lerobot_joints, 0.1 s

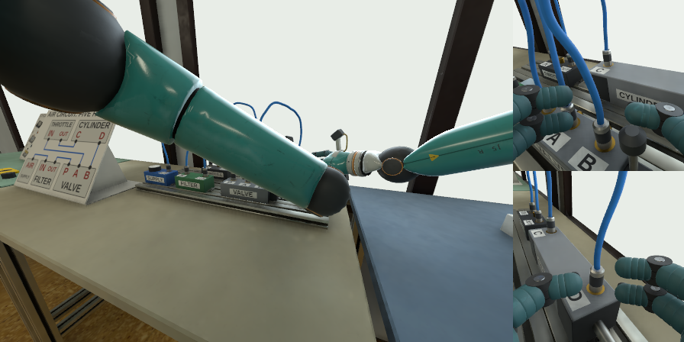R joints 81 54 -90 74 -88 -19 -99, 722 -131 106, 78 60 -17, 62 -77 13, 24, tips 0 -21 129, 12 20 130, -12 20 131. L joints 97 9 -104 67 14 -94 -160, 653 -7 101, 93 35 -14, 32 -93 -20, 39, tips 0 29 129, 12 -27 131, -12 -27 131. Torso joints 459. Base. Camera 200 2 232, 96 2 -29, 2 -100 0
{"right_j1.pos": 81.0, "right_j2.pos": 53.7, "right_j3.pos": -89.6, "right_j4.pos": 74.0, "right_j5.pos": -88.5, "right_j6.pos": -18.7, "right_j7.pos": -99.5, "right_grip.pos": 19, "right_thumb_x.pos": 0.0, "right_thumb_y.pos": -21.1, "right_thumb_z.pos": 129.3, "right_index_x.pos": 11.5, "right_index_y.pos": 20.3, "right_index_z.pos": 130.4, "right_middle_x.pos": -11.5, "right_middle_y.pos": 20.1, "right_middle_z.pos": 130.5, "left_j1.pos": 97.4, "left_j2.pos": 9.2, "left_j3.pos": -104.0, "left_j4.pos": 67.0, "left_j5.pos": 14.3, "left_j6.pos": -93.9, "left_j7.pos": -159.7, "left_grip.pos": 31, "left_thumb_x.pos": 0.0, "left_thumb_y.pos": 29.0, "left_thumb_z.pos": 129.4, "left_index_x.pos": 11.5, "left_index_y.pos": -27.3, "left_index_z.pos": 130.6, "left_middle_x.pos": -11.5, "left_middle_y.pos": -27.3, "left_middle_z.pos": 130.8, "t1.pos": 459.3, "forward.pos": 0.0, "left.pos": 0.0, "turn_left.pos": 0.0}

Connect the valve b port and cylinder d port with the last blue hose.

{"right_j1.pos": 81.9, "right_j2.pos": 61.8, "right_j3.pos": -88.7, "right_j4.pos": 84.2, "right_j5.pos": -81.6, "right_j6.pos": -14.4, "right_j7.pos": -106.4, "right_grip.pos": 19, "right_thumb_x.pos": 0.0, "right_thumb_y.pos": -21.0, "right_thumb_z.pos": 129.3, "right_index_x.pos": 11.5, "right_index_y.pos": 20.2, "right_index_z.pos": 130.4, "right_middle_x.pos": -11.5, "right_middle_y.pos": 20.6, "right_middle_z.pos": 130.7, "left_j1.pos": 103.0, "left_j2.pos": 11.6, "left_j3.pos": -104.3, "left_j4.pos": 73.1, "left_j5.pos": 20.4, "left_j6.pos": -95.5, "left_j7.pos": -159.6, "left_grip.pos": 31, "left_thumb_x.pos": 0.0, "left_thumb_y.pos": 29.8, "left_thumb_z.pos": 129.7, "left_index_x.pos": 11.5, "left_index_y.pos": -27.3, "left_index_z.pos": 130.5, "left_middle_x.pos": -11.5, "left_middle_y.pos": -27.8, "left_middle_z.pos": 131.1, "t1.pos": 460.4, "forward.pos": 0.2, "left.pos": 0.1, "turn_left.pos": 0.0}
